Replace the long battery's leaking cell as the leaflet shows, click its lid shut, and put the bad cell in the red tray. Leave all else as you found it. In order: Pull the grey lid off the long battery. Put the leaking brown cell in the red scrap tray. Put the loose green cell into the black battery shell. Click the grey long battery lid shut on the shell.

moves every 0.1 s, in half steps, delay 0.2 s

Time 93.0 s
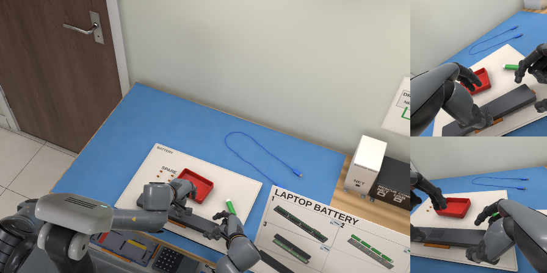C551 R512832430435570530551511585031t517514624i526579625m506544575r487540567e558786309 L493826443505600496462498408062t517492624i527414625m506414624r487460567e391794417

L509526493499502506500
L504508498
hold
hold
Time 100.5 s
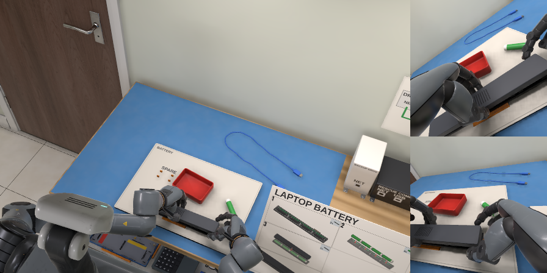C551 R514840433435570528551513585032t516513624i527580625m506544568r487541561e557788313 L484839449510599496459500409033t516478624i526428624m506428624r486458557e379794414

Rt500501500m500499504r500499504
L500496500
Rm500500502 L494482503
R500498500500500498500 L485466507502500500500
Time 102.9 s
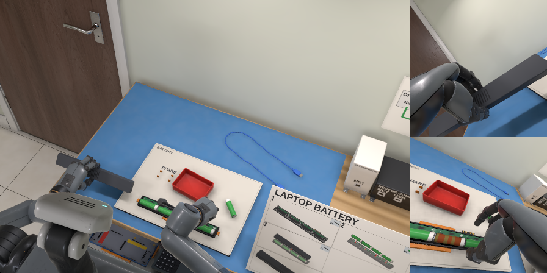C551 R501832438489599510568500573030t517514624i526578625m506544575r487540566e546796344 L413831480530570564472571436033t516478624i526428624m506428624r486458557e335777377

R500502502t500503500i500497500
R490502505t500508500i499492500
R479504510t500512500i499489500
R469506513502502500500t501503500i500497500 L500500500t506461484m500520493
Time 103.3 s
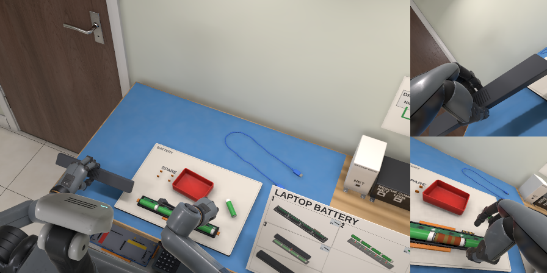C551 R500832438489599510568500573025t517517624i526574625m506544575r487540566e545797344 L413831480530570564472571436033t516478624i526428624m506428624r486458557e335778377

R463510516t501515497i499485496m500500498r500500498
R467524515t500502500i500497500m500500499r500500501
R477536510500502500500t500502501m500500501r500500501e483504514
R488538505t500509498i499492498m500500499r500501500
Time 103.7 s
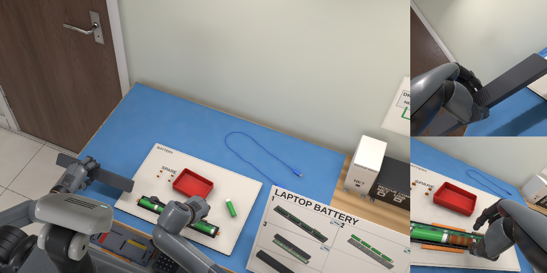C551 R493835441489599511569500573006t517529622i525561623m506544574r487540565e540799349 L413831480530570564472571436033t517478623i526428625m506428625r486458557e335778377

R498534502t500499500i500501500m500500501r500501500
R502528498
R500518498t500494501m500500501r500500501
R500510500
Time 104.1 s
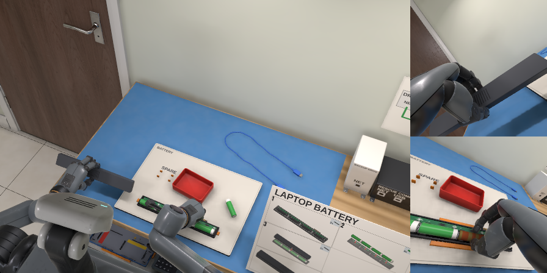C551 R492843442489599511569500572008t517529623i525563624m506544575r487541566e538800349 L413831480530570564472571436033t517478623i526428625m506428625r486458557e335777377

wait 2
Rt500499501i500501501
Rt500502501i500499501
Rt500504500i500496500
Rt500505500i499494500
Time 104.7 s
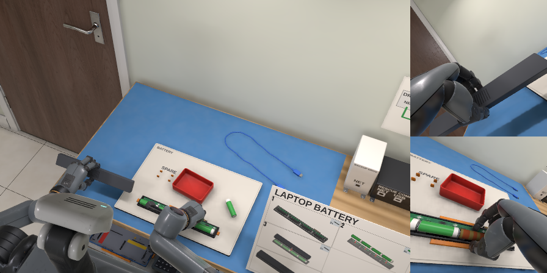C551 R491843442489599511569500572010t517528624i525564625m506544575r487541567e538800349 L413831480530570564472571436033t517478623i526428625m506428625r486458557e335777377

Rt500506500i499494500
Rt500506500i500499500
Rt501504499i500496499
Rt501507497i499492497m500500498r500500499
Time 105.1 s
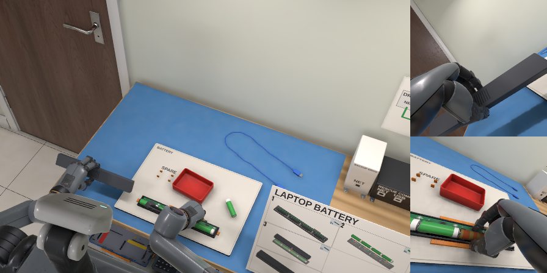C551 R491843442489599511569500572006t516530625i525561626m506544575r487541567e538800349 L413831480530570564472571436033t517478623i526428625m506428625r486458557e335777377

Rt501511497i499488496m500500497r500500497
R502504500t501512497i499488496m500500497
R502494498m500500497r500500497
R502482498m500500497r500500497
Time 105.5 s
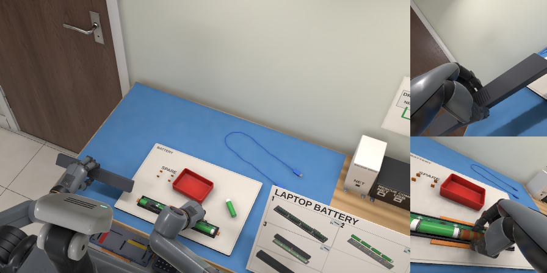C551 R491843442489599511569500572004t516531624i525560625m506544572r487541564e538800349 L413831480530570564472571436033t517478623i526428625m506428625r486458557e335777377

R500462498506506499500t502508498i499490497m500500497r500500497
R500450502510514501500t502505499i500494498m500500497r500500497
R502458522510522503500i500495498m500500497r500500497e486500519
R506474548513528505500t502505499r500501498e475500536
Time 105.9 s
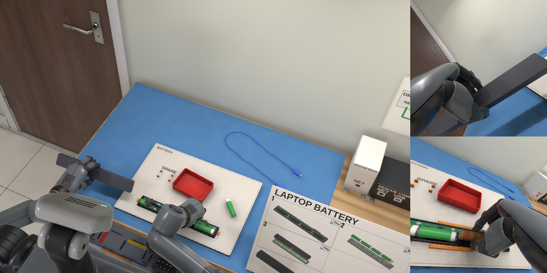C551 R492836442489598515573497569004t516531624i525560625m506544568r487541561e538800349 L413831480530570564472571436033t517478623i526428625m506428625r486458557e335777377

R510488563511532505500e464500546
R511494569507534505500r500501501
R511498573500534502500m500500501r500500501
R509500571494532501500t501507498i499493498m500501500
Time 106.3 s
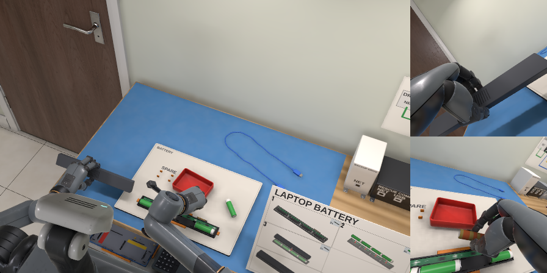C551 R494832455490596525587496549005t516531624i525560625m506544567r487542559e530800359 L413831480530570564472571436033t517478623i526428625m506428625r486458557e335778377

R508500568490530501500t501508498i499492498m500500499r500500499
R508502562488528499500t501509497i499491497m500500498r500501498
R506500548488522497500t502510497i499490496m500500498r500501498
R503500532492516499500t502511497i499489496m500501498r500501498
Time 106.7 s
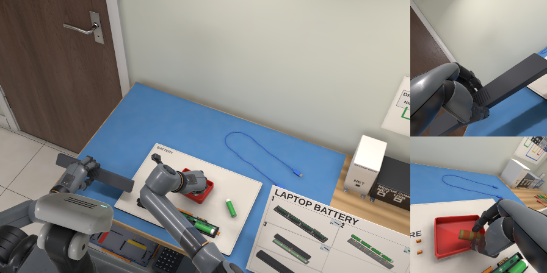C551 R496833470495598519596499527004t516531624i525560625m506544566r487542559e516794374 L413831480530570564472571436033t517478623i526428625m506428625r486458557e335778377

R501498516496508500500t503511497
R502498504i499490497
Rt503510497i499492497
Rt502506499i499494499
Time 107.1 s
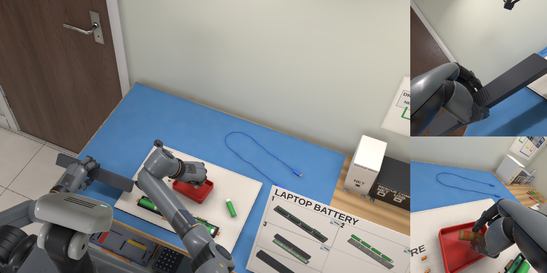C551 R496833475497599515598500520004t516531623i525559625m506545564r486543557e511789380 L413831480530570564472571436033t517478623i526428625m506428625r486458557e335778377

R498504500t502505499i499495498m500499501r500499501
R498522500500500498500m500499502r500499502
R498540500m500499503r500499502
R500546500r500499502e494500501
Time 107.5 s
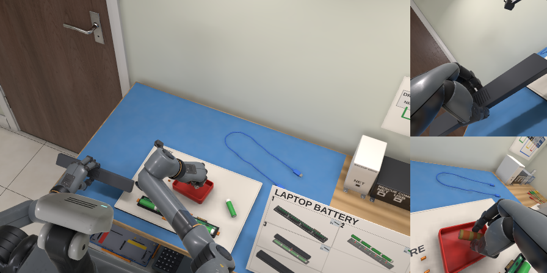C551 R496835475498599515598499521005t516531624i525560625m506544565r487542558e511789380 L413831480530570564472571436033t517478623i526428625m506428625r486458557e335778377

R500538502
R502520500t502507498i500493498
Rt502506499i500494499m500500499r500501499
Ri499495499
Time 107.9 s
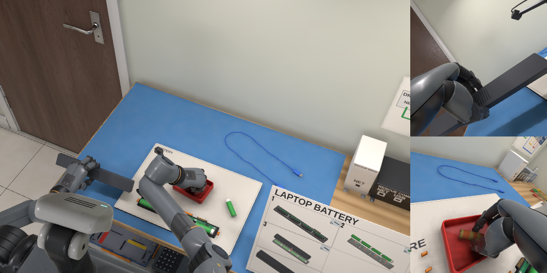C551 R496843475498599515598499520004t516531624i525560625m506544567r487541560e509790380 L413831480530570564472571436033t517478623i526428625m506428625r486458557e335777377

R500500500t501505499m500501500r500501500
Rt501504499i500496499m500500501r500500501
Rt500501500i500499500
R500496500t500499500i500501500m500499500r500499500
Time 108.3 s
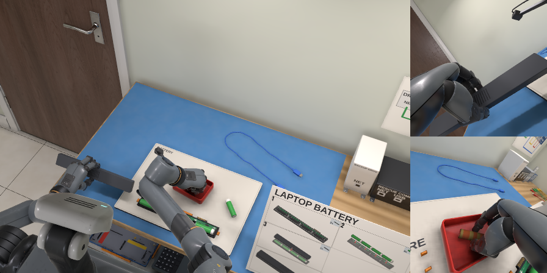C551 R496843475498599515598499521005t517531624i525560625m506544567r487542559e509790380 L413831480530570564472571436033t517478623i526428625m506428625r486458557e335777377

R500484500i500501500m500500499r500500499
R502472500t500498500i500502500
R508456495502504500500t500496500i500505500m500500501r500500501
R519448486502506500500t500495500i500507500m500500505r500499504
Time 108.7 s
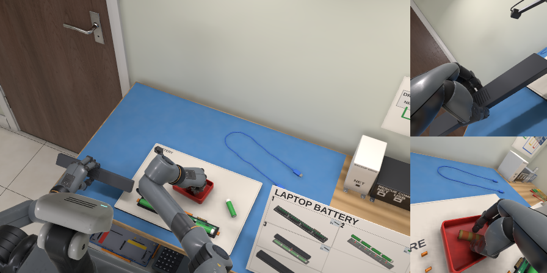C551 R496840475498599515598499521007t516529624i525562626m506544566r487542559e510789380 L413831480530570564472571436033t517478623i526428625m506428625r486458557e335777377

R547462467502510500500m500500506r500499505
R574482451502514502500t500499500i500502500m500500505r500499505
R587496440504516504500m500500504r500499504e565530444
R587504440504516502500
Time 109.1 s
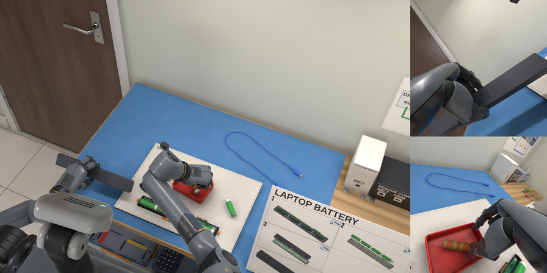C551 R506831468498598518599499513014t516525624i525568626m506544572r487541564e518793374 L413831480530570564472571436033t517478623i526428625m506428625r486458557e335777377

R579508446504514502500
R566510454502512502500
R549512467502510500500
R532514479502508500500
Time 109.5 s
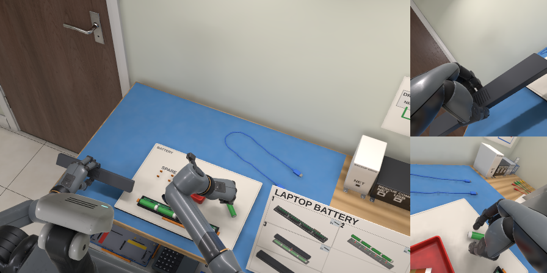C551 R523833457498598521600501503014t516525624i525568626m506544575r487540566e529798361 L413831480530570564472571436033t517478623i526428625m506428625r486458557e335777377

R515510491
hold
hold
hold
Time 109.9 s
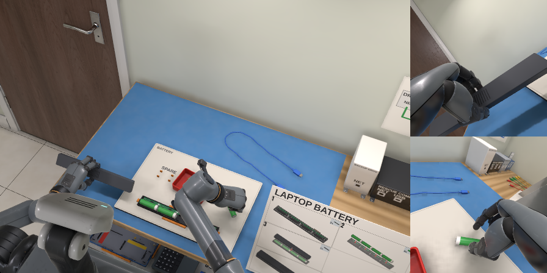C551 R528835454499597522600501499014t516525624i525568626m506544575r487540566e531799358 L413831480530570564472571436033t517478623i526428625m506428625r486458557e335777377

R500520500
R500540500500498500500e500502498
R498544500e500502498
R500534500
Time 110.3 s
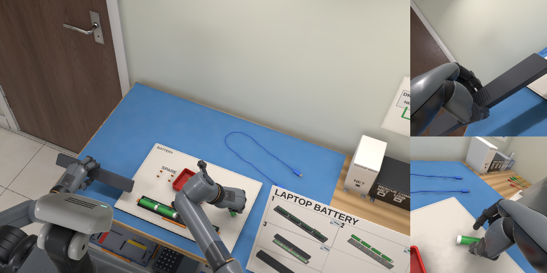C551 R527839454499598522600501500014t516525624i525568626m506544575r487540566e531800358 L413831480530570564472571436033t517478623i526428625m506428625r486458557e335778377

R500520500
R500506500500500500500 Lt505462485
hold
hold
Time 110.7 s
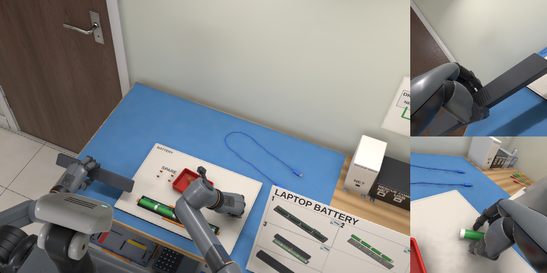C551 R527844454499598522600501500014t516525624i525568626m506544575r487540566e530800357 L413831480530570564472571436033t517478623i526428625m506428625r486458557e335778377

Rt500504500i499495500
Rt500506500i499492500
Rt500506500i499492499
Rt500505500i499492499
Rt501502499i500496499
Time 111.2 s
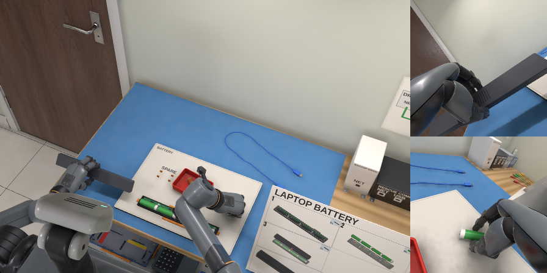C551 R527844454499598522600501500006t516530624i525561626m506544575r487540566e530800357 L413831480530570564472571436033t517478623i526428625m506428625r486458557e335778377

Rt501506498i499493498m500500499r500500499
Rt501510497i499490496m500500497r500500497
Rt501512497i499489496
R500496500t502512497i499489496m500500497r500500497
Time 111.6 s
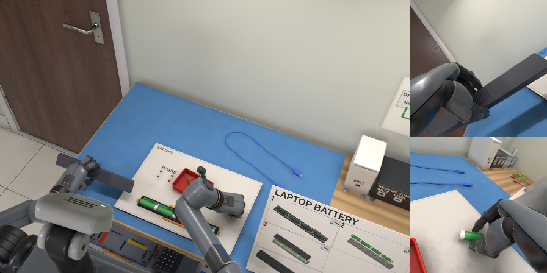C551 R527844454499598522600501500005t516530624i525559625m506544573r487540565e530800357 L413831480530570564472571436033t517478623i526428625m506428625r486458557e335778377

R500486500m500500497r500500497
R500474500m500500497r500500497
R500458500m500500497r500500497
R498448500500496500500
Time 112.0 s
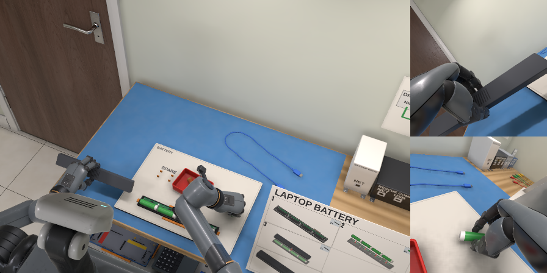C551 R527841454499598522600501500004t515531624i525559625m506544569r487540561e530800358 L413831480530570564472571436033t517478623i526428625m506428625r486458557e335778377

R488454501500472500500m500500497r500501497
R476468502498446500500e544488476
R470478503498430500500m500500497e553484469
R468482505500422500500m500501498r500501499e553482465
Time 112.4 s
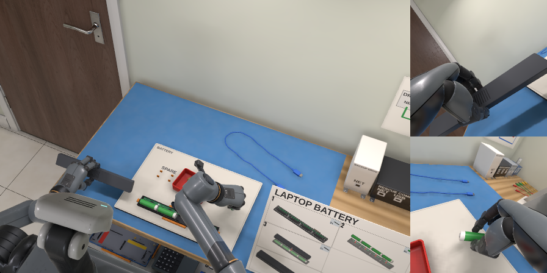C551 R524832454494598521598501521004t515531624i525559625m506544566r487541558e536798356 L413831480530570564472571436033t517478623i526428625m506428625r486458557e335777377

R466488505500422500500e551480467
R464490505500422502500e548474473
R463490508500420502500e544470480
R465490507500422502500e541466488
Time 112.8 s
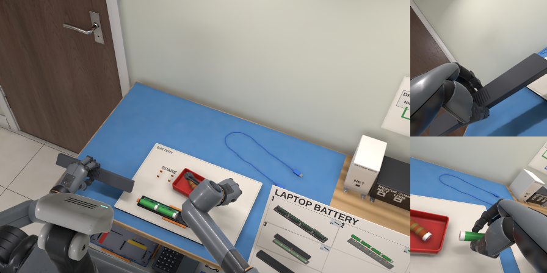C551 R516829455484598514569501572004t515531624i525559625m506545564r487542557e547793349 L413831480530570564472571436033t517478623i526428625m506428625r486458557e335778377

R465490507500422502500e538462498
R463492508502420502500e535456509
R463492508502422502500
R463492508500422502500
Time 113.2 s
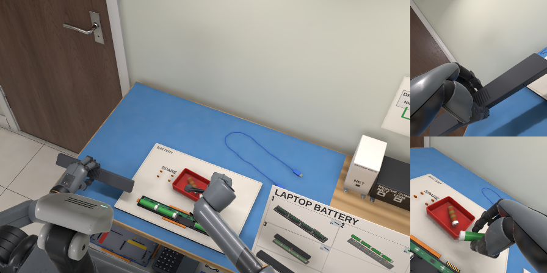C551 R508827456479598502516501599004t515531624i525559625m506545564r487542557e555785349 L413831480530570564472571436033t517478623i526428625m506428625r486458557e335778377

R463490508500422502500t504512497m500500499r500501500
R460492506500420502500
R460492504500422500500
R458494502500422500500
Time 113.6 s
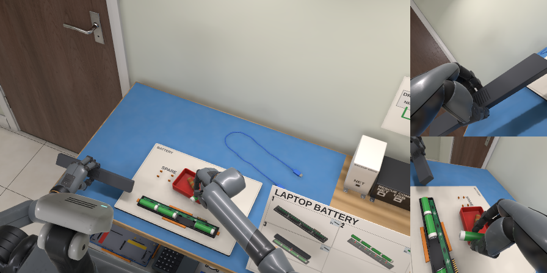C551 R500826457482598490458501591004t516531624i525559625m506545563r486543557e558775358 L413831480530570564472571436033t517478623i526428625m506428625r486458557e335778377

R458494500498422502500
R457496496498420502500
R463500487500420500500
R470506479500420500500
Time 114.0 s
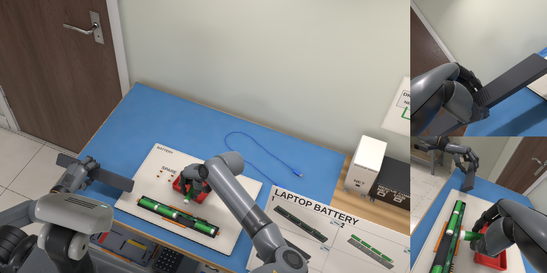C551 R491825456490598481414501551004t516531624i525559625m506545563r486543557e550771372 L413831480530570564472571436033t517478623i526428625m506428625r486458557e335778377

R483510471500422500500
R497514468500422500500
R505520469500422500500
R505524469498422498500
